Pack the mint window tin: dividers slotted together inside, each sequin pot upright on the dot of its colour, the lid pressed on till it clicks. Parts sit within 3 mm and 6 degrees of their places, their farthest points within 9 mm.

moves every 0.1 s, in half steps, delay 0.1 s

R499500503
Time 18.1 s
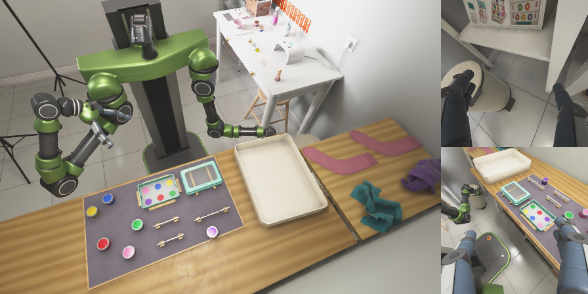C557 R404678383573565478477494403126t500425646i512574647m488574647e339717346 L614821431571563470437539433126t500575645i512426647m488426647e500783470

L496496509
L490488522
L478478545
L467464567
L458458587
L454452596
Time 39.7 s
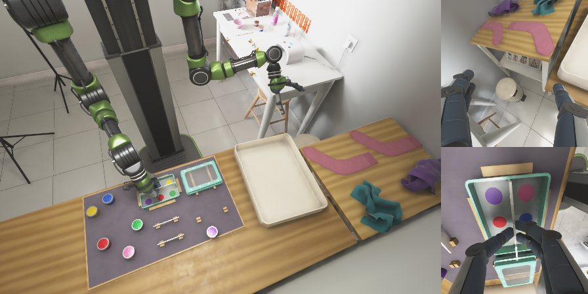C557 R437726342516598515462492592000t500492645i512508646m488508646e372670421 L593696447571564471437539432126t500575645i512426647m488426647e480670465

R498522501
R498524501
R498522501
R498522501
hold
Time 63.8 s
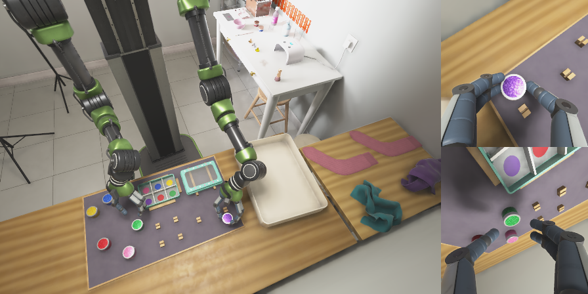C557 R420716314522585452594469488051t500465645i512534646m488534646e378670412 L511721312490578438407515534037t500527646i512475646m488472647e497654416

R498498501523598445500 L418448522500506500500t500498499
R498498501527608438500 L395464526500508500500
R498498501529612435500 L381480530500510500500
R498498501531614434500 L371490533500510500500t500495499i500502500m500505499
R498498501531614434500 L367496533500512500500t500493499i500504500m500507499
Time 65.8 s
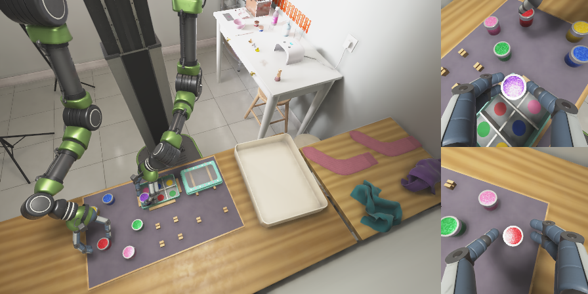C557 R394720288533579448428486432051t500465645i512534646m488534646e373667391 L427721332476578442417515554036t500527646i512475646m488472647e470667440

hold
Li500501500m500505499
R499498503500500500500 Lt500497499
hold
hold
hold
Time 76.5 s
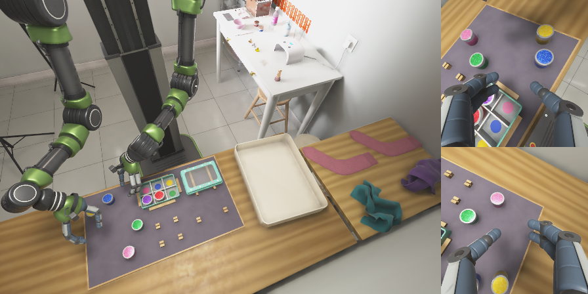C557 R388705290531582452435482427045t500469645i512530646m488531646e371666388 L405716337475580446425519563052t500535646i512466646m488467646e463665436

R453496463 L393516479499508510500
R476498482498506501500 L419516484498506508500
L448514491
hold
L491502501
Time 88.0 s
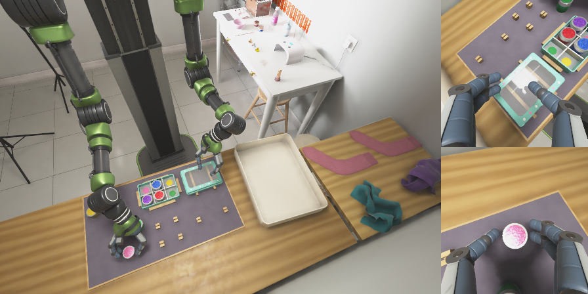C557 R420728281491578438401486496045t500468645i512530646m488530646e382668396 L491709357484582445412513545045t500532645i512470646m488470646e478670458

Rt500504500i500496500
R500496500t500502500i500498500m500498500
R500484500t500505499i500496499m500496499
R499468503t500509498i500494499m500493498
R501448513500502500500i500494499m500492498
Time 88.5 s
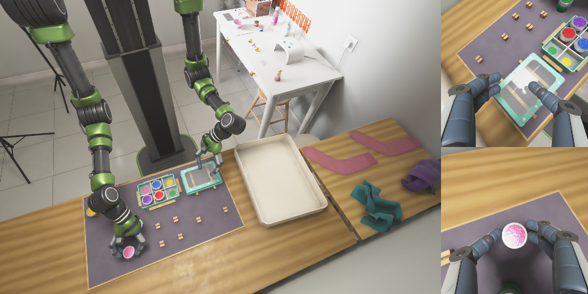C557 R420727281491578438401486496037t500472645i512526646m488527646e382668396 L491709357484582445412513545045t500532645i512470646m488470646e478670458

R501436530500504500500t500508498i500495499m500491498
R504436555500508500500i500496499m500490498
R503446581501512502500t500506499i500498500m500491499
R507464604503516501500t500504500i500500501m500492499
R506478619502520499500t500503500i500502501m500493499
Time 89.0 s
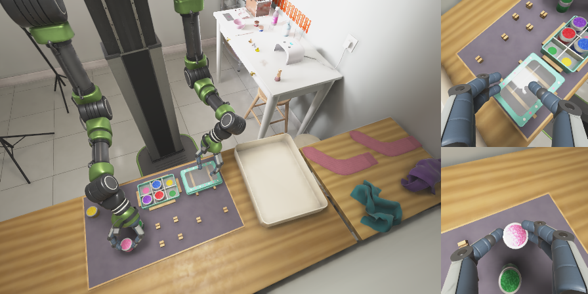C557 R421716290488578439401486501032t500474645i512519645m488528647e379670407 L491709357484582445412513545045t500532645i512470646m488470646e478670458

R508490629502522499500t500501500i500503501m500494499
R508494634500522500500i500503501m500495499
R509498636500522500500t500501500i500503500m500496499
R508498634500520500500t500501500
R507502632500520500500i500502500m500497499
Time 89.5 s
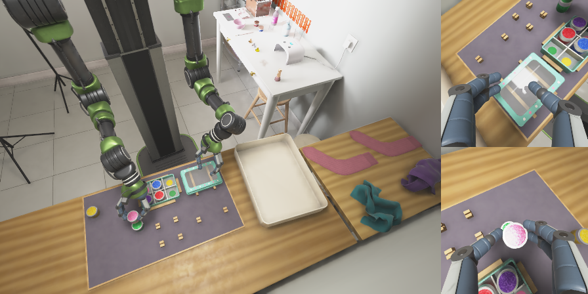C557 R422714316479579442402486515036t500473645i512523646m488528647e369669425 L491709358484582445412513545045t500532645i512470646m488470646e478670458

R507506628498520501500t500501500
R506514619498520501500
R507524604497518499500m500496499
R504532579t500503499
R501536550500508500500i500499500
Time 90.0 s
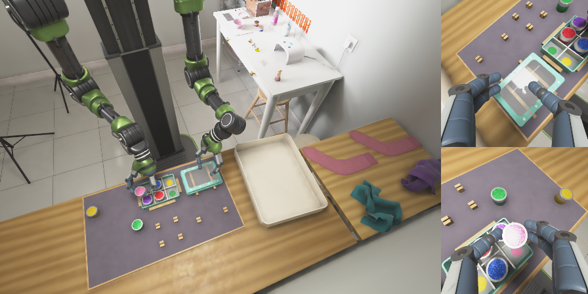C557 R424717339472578444405485528037t500472646i512524646m488527647e356667431 L491709358484582445412513545045t500532645i512470646m488470646e478670457

R501526525
R500514512m500495499
Rt500503499
hold
R499500503
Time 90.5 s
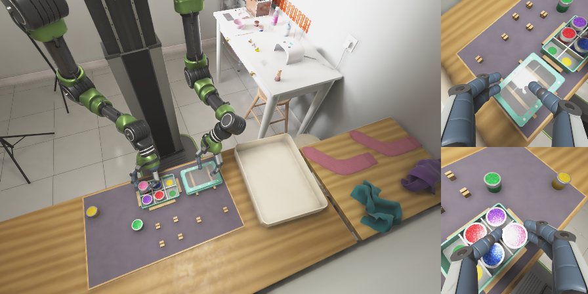C557 R424721344470578445406485530036t500473645i512523646m488527647e355666431 L491709357484582445412513545045t500532645i512470646m488470646e478670457

hold
Rt500504500i500499500m500494499
hold
Rt500504499
Rt500503499m500495499
Rt500502499i500501500m500496499
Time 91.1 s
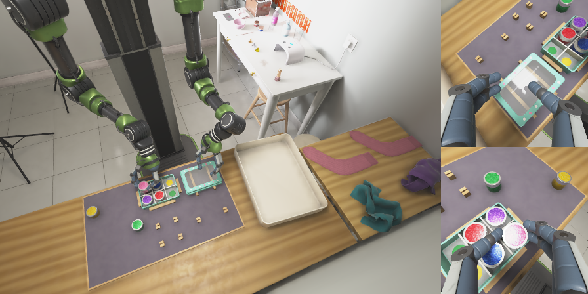C557 R424721344470578445406485530035t500473645i512523646m488527647e355667431 L491709357484582445412513545045t500532645i512470646m488470646e478670457

Rt500501500
R498502501t500501500i500502500m500497499
R496510500t500502500i500501500m500496499
R496518500499500498500t500503499
R496524500t500505499i500499500m500495499
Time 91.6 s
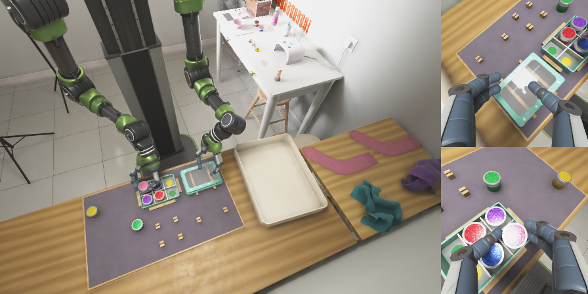C557 R424722344470578445406485530036t500472645i512524646m488527646e355666431 L491709357484582445412513545045t500532645i512470646m488470646e478670457

R498524501i500498500
R501524502m500494499
R501520502m500495499
Rt500503499i500501500
Rt500502500m500496500
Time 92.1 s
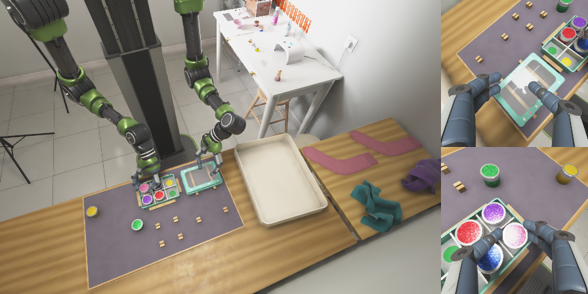C557 R424727344471578445406486530035t500473645i512522646m488527647e355667431 L491709357484582445412513545045t500532645i512470646m488470646e478670457

Rt500501500i500502500
Rm500497500
Rt500501500
Rt500501500m500498499
Rt500501500m500499500
R498498501t500499500m500501500
Rt500498500i500502500m500502500
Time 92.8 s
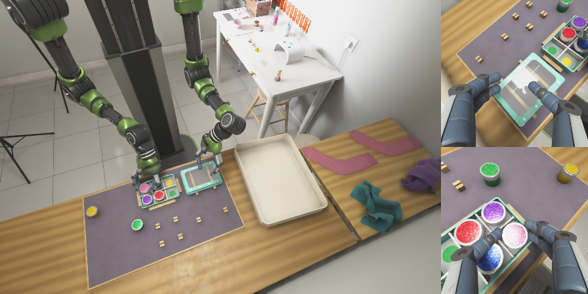C557 R424727344471578445406486530037t500472646i512524646m488528647e355667431 L491709357484582445412513545045t500532645i512470646m488470646e478670457

R498496501t500496500i500504500m500503500
R498486501m500503500
R501472502t500497500
R510452506502498499500i500502500m500501500
R525440511502496499500i500503500
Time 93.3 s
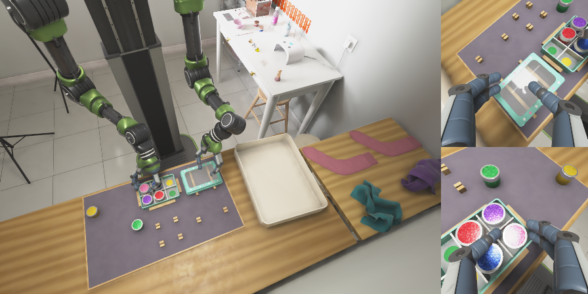C557 R424725344471578445406486530044t500469645i512528646m488531647e355667431 L491709357484582445412513545045t500532645i512470646m488470646e478670457

R548448519506490499500
R564468523506488499500
R563492521508488498500
R549506518
R529510511503496498500
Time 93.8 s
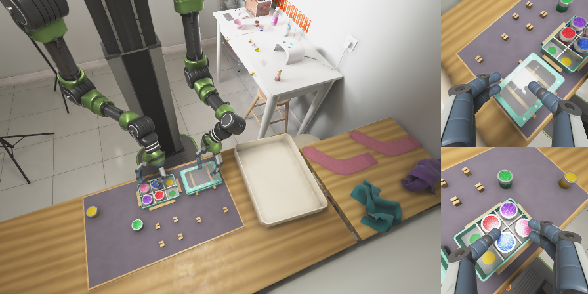C557 R434718347475580446404486524046t500468645i512531646m488531647e358668426 L491709357484582445412513545045t500532645i512470646m488470646e478670457

hold
hold
hold
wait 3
R498508501500498500500
R498518501
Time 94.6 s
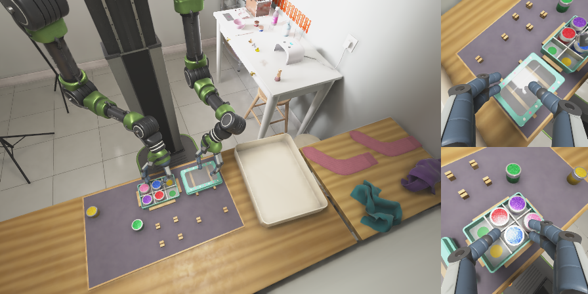C557 R436719348476581447403486522046t500468645i512531646m488531647e359668426 L491709357484582445412513545045t500532645i512470646m488470646e478670457

R497528502
R498534501
R498534501
R500530500t500504500i500497501m500495500
R498522501t500505500i500496501
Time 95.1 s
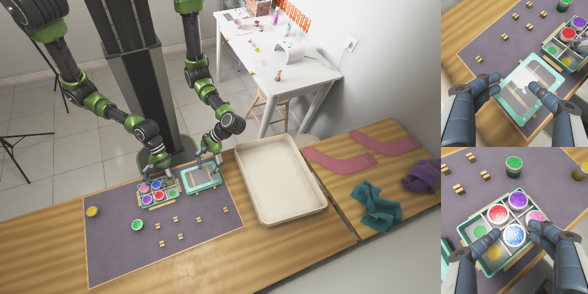C557 R436725348476581447403486522046t500468645i512531646m488531647e359668426 L491709357484582445412513545045t500532645i512470646m488470646e478670457

Rt500501500i500499500m500499500
R498506501t500505499i500496499m500496499
Rt500508498i500494498m500493498
R498500501t500510497i500493498m500491498
R499496503
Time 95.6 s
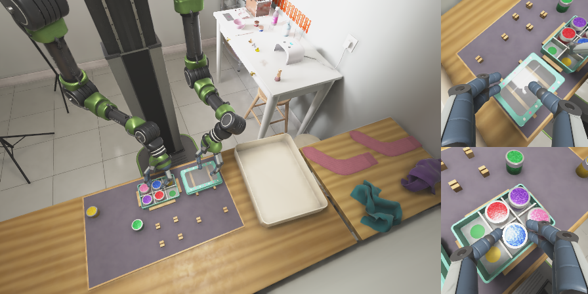C557 R436727348477581446403486521035t500474645i512524646m488528647e359668426 L491709358484582445412513545045t500532645i512470646m488470646e478670457

R499496505500498500500t500508498m500491498
R498496508t500506499i500499500m500492498
R498500508t500505500
R499502505t500503500i500501501m500492499
Ri500502501m500493499
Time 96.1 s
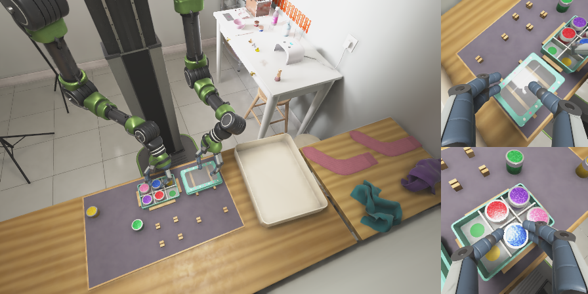C557 R436727349477581446403486521033t500475645i512521645m488528647e358668426 L491709357484582445412513545045t500532645i512470646m488470646e478670457

Rt500502500i500503501m500494499
Rt500501500m500495499
Ri500503501m500496499
Rt500500499
hold
Rt500501500m500498500
R498498501t500501500i500499499m500501500
Rt500499500i500501499m500502500
Rt500498500i500502500m500503500
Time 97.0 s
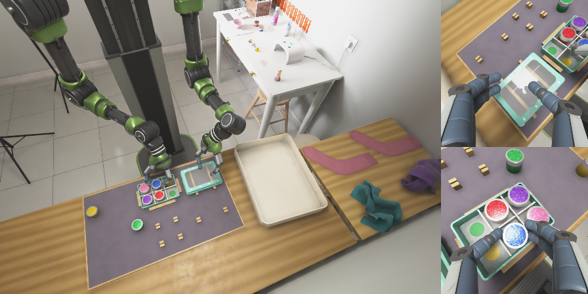C557 R436727349477581446403486521037t500472645i512525646m488529647e358668426 L491709357484582445412513545045t500532645i512470646m488470646e478670457

R498490501t500496500i500504500m500503500 L491500496t500503500i500496500m500496500
R499472503i500504500 L479500487
R485458495499502498500i500503500m500500499 L457504470m500497500
R459450482499508498500i500502501m500499500 L432506451498500501500
R429456465502516499500t500496501i500505501m500502500 L409510435
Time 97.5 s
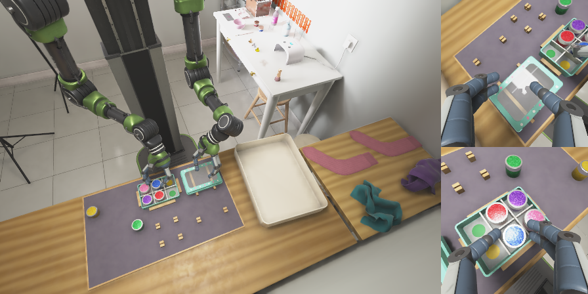C557 R434722348477581446403487522044t500469645i512529646m488531646e357668427 L486710353484582445412513545051t500535645i512467646m488466646e478670456

R403468452502524499500t500496500m500503500 L394512425497498502500
R387482445502528499500 L387514420496498500500
R375492441500530500500 L385514417494500501500
R372496438500530500500 L382514416
R369498437499530503500 L382512416
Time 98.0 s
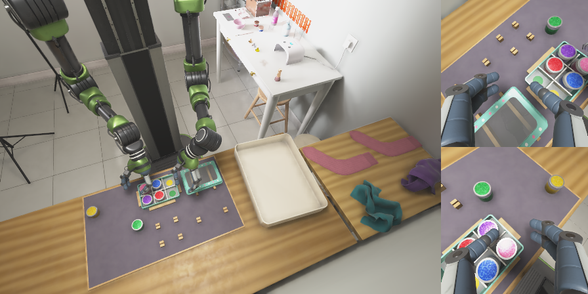C557 R412718337468582453409487539052t500465645i512533647m488534646e358666436 L464713337484581443412514545051t500535645i512466646m488466646e477668447

R369498437499532503500 L382512416497500502500
R369498437499532503500 L385512417497500502500
R372500438497530502500 L385514417495500503500
R378502441497528502500 L386512418
R395506450498524504500 L388514419494500501500
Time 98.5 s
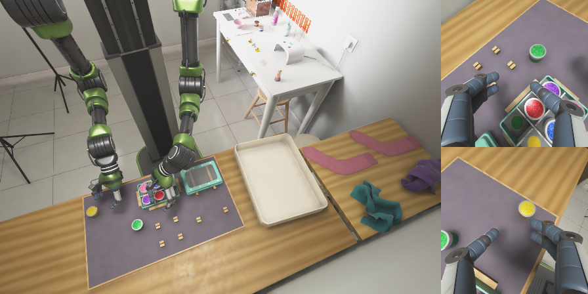C557 R386718324459582460419487557052t500465645i512533647m488534646e368667439 L441716319483579441411514544051t500535645i512466646m488466646e472664431

R420510461498520504500 L393514423
R447512476498514504500 L409518435
L431518452
R489502497 L455516471498500501500
hold
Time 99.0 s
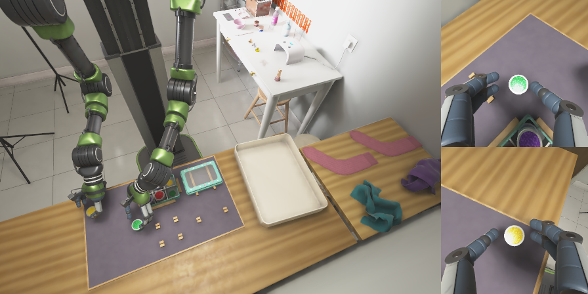C557 R375720318454581463425486564052t500465645i512533647m488534646e372668435 L423719306483578440411515544051t500535645i512466646m488466646e465656416

R500498504500500500500
L498498501
hold
R501498502
hold
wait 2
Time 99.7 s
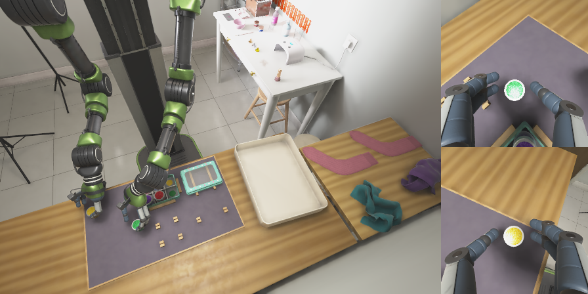C557 R375720318454581463425486564052t500465645i512533647m488534646e372668435 L422720306483578440411515544051t500535645i512466646m488466646e464655415

hold
R502498503 L502498503
hold
L502498503
L502498503
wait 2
R501498502 L502506503
L505516504
L506526506
L505532504
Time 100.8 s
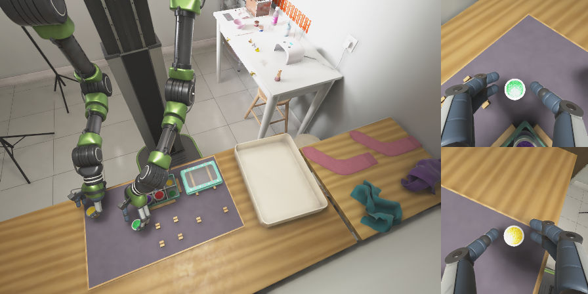C557 R375720318454581463425486564052t500465645i512533647m488534646e372668435 L423722306483578440411515544051t500535645i512466646m488466646e465655415

L503532505
L502528503
L502518503
hold
hold
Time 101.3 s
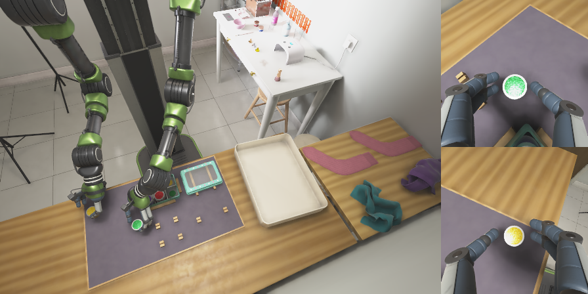C557 R375720318454581463425486564052t500465645i512533647m488534646e372668435 L423727306483578440411515544051t500535645i512466646m488466646e464654413

hold
L499500503t500496500i500504500m500504500
L499502503t500495500i500505500m500505500
Lt500495500
Lt500495500i500505500m500505500
Lt500498500i500501500m500501500
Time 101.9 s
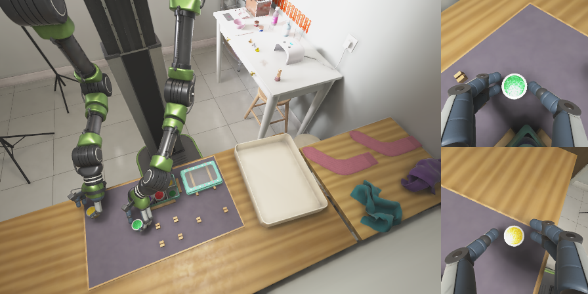C557 R375720318454581463425486564052t500465645i512533647m488534646e372668435 L423728306483578440411515544042t500530645i512471646m488470646e464654413

L501494502t500495499i500504500m500504500
L501482502t500499500i500501500m500501500
L503464505t500495499i500504499m500504499
L511446515t500492498i500505499m500507499
L523434528500502500500t500491497i500506498m500508498
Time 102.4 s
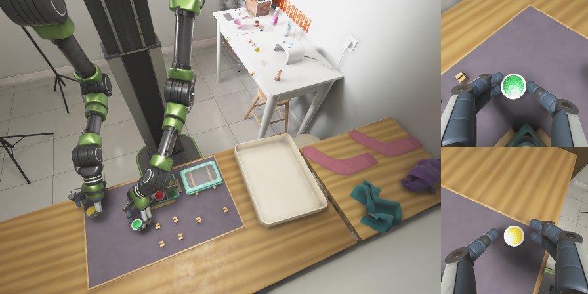C557 R375720318454581463425486564052t500465645i512533647m488534646e372668435 L423725306483578439411515544036t500527645i512475646m488472646e465656415

L542438549500504500500t500491498i500505499m500509498
L559448570t500494499m500508499
L574466589500504500500t500496500i500500501m500507499
L583482600500506500500t500498500i500498501m500506499
L588494604t500499500i500497501m500506499
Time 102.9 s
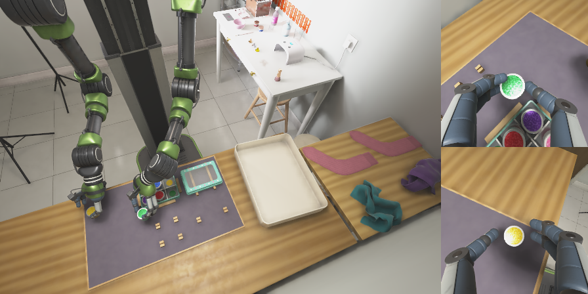C557 R375720318454581463425486564052t500465645i512533647m488534646e372668435 L433715318482578440412514546033t500525645i512479645m488471647e471664431

L588502604500506500500t500499500i500497501m500505499
R501498502 L582512598500506500500t500499500i500497501m500504499
L572522588t500499500
L553532567t500499500i500498500m500503499
L534538543500502500500t500500499
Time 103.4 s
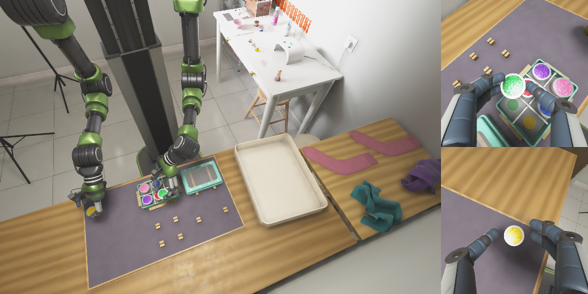C557 R375720319454581463425486564052t500465645i512533647m488534646e372668435 L449717337479578441414514549036t500527646i512476647m488472647e475669449

L518528522
L508516509t500499500i500499500m500502500
Lt500496500i500501500m500504500
Lt500493499i500504499m500507499
Lt500491498i500505499m500508498
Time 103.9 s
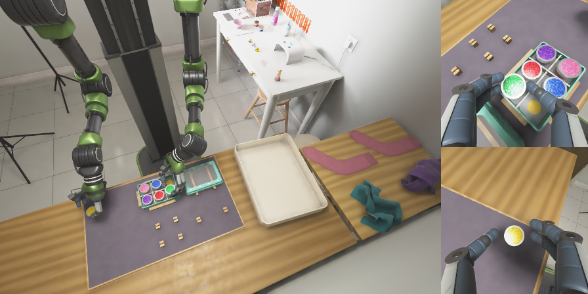C557 R375720318454581463425486564052t500465645i512533647m488534646e372668435 L453721341478578441414514550036t500527646i512475646m488472647e475669452

Lt500495498i500503499m500506498
Lt500497499m500506499
Lt500498500i500499501m500506499
Lt500499500i500498501m500505499
Li500498501
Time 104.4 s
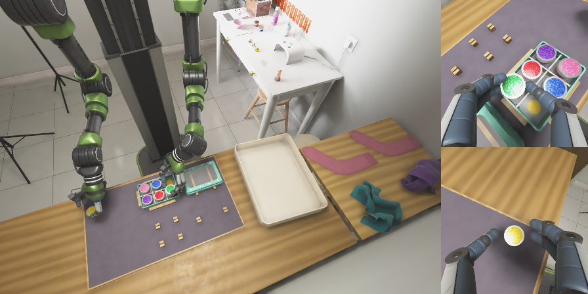C557 R375720318454581463425486564052t500465645i512533647m488534646e372668435 L453721341479578441414514550034t500526645i512478646m488472647e475669452

Lt500499500i500498500m500504499
hold
R499504503 L499502503m500503500
R499512503 L499508505i500499500
R498522501 L497516506
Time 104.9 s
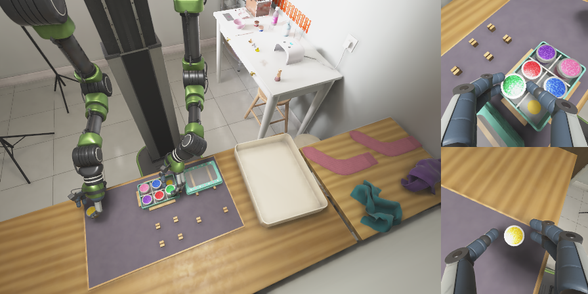C557 R375721318454581463425486564052t500465645i512533647m488534646e372668435 L452721341479578441414514550036t500527646i512476646m488472647e475669452

R500532500 L497524506
R500534500 L499526505
R501532502 L499528503
R499524503 L501520502
R499514503
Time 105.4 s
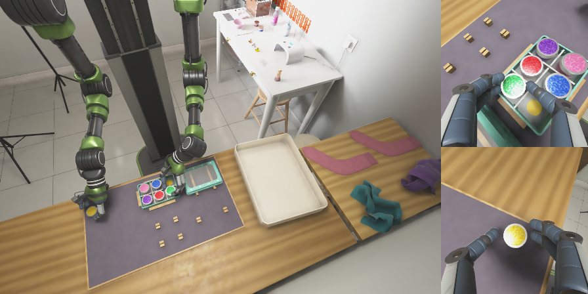C557 R375727318454581463425486565052t500465645i512533647m488534646e372668434 L452727342479578441414514550036t500527646i512476646m488472647e475669452

hold
L499502503
hold
Lt500499500
hold
hold
R500500500
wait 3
Rt500504500i500495500m500496500 Lm500502499
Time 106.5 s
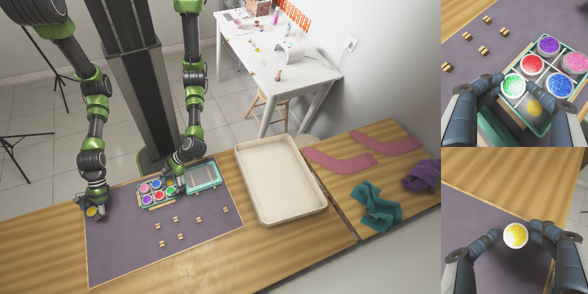C557 R375728318454581463425486564052t500465645i512533647m488534646e372668434 L452727342478578441414514550036t500527646i512476646m488472647e475669452

R499500503t500505500m500495500 L501500502m500501500
Ri500495500 Lt500501500i500499500m500499500
Rt500504500i500496500m500495500 L501496502t500503500i500497500m500498500
R500500500t500501500i500498500m500499500 L499482503t500504500i500496500m500497500
R500498500t500505499i500496499m500496499 L503464505498502497500t500504500i500496500m500497500
R501482502t500508498i500493498m500494499 L519442512495508487500t500503500i500497500m500499500
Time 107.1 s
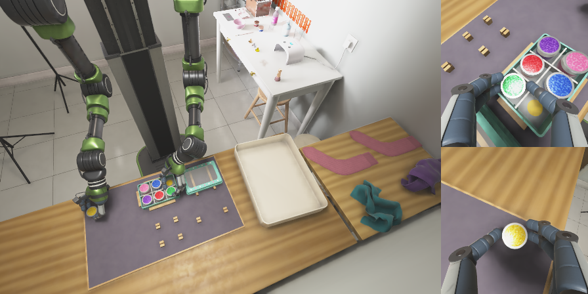C557 R375728318454581463425486564040t500470645i512527647m488529647e372668434 L452726342479578441414514550041t500530646i512473646m488469647e475669452

R502464503500498500500t500510498i500492498m500492499 L539430524491514473500t500504500i500495500m500498500
R512444509504490500500m500492498 L561426537490514462500t500511500i500488500m500490499
R526434517511480496500i500496500m500490498 L574432545489514458500t500519500i500480500m500482499
R541438523518468494500t500505499m500491498 L571446542490516455500t500525500i500475500m500476500
R551452528521460492500t500503500i500501501m500493499 L559462533491522457500t500527500i500473500m500476500
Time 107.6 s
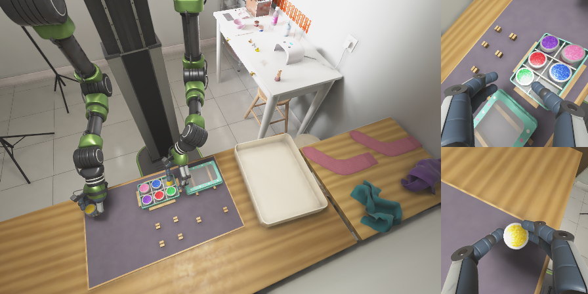C557 R377720319457582463421485559032t500475644i512519645m488529647e372668435 L462713347489577438424534555070t500545646i512457647m488457647e475670459

R557468530522456494500t500501500m500494499 L535478521493536453500t500524500i500474500m500475500
R558480529521454492500t500501500i500503500m500495499 L518490511495552447500i500483500
R559488530519452493500t500501500i500503500m500496499 L506496506496570438500t500509499i500491499m500489499
R558492531518452492500t500501500 L501498502496584429500
R558496531516450491500t500501500i500502501 L499498503496594421500
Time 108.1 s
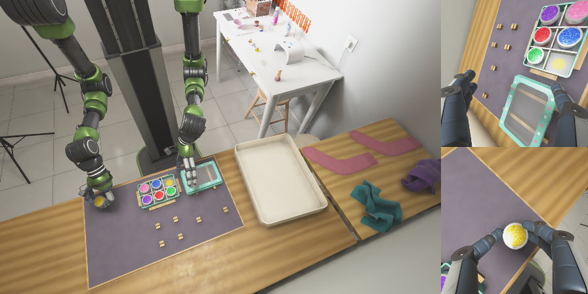C557 R389715325472589465406482530035t500473645i512522646m488528647e372668435 L468709351496576436462559572126t500574646i512427647m488427647e475670459

R558496531516450491500t500501500i500502501m500497500 L499498503496598417500i500499500
R559496530513450490500 L499498503496602414500
R559498530511450491500t500501500 L499498503495602412500
R559498530508450491500 L499498503495602412500
R559498530508450491500 L499498503494602413500
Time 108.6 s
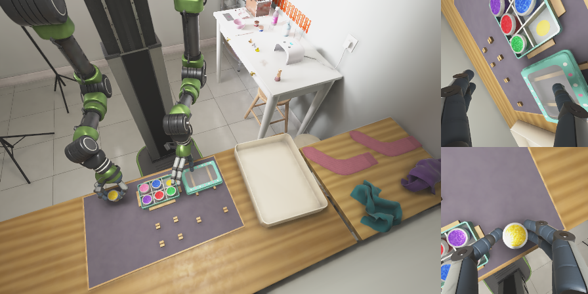C557 R401714331489594466401486494036t500472646i512523647m488528647e372669433 L468709351496576436549558565126t500574645i512426646m488427646e474670460

R558498531506448490500t500501500 L499498503494602413500
R558498531506448490500 L500500504494602413500
R558500531503448489500 L502498503495602412500
R559500530501450490500 L502500503494600413500
R559498530498450489500 L501500502495600415500
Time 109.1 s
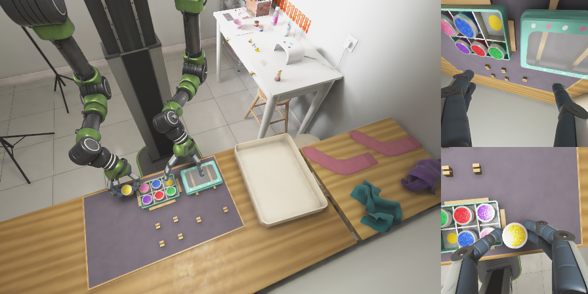C557 R413714337507595469409493459037t500472646i512523647m488528647e372669430 L468709351496577436599511507126t500574645i512426646m488427646e476670469

R559498530496450489500 L499500503494596418500
R559498533496448489500t500501500i500501500 L499498503495586427500
R559500533493448488500 L500498504496574438500
R558500531491450489500 L504502507501560453500
R558500531489450488500 L511504507507548468500
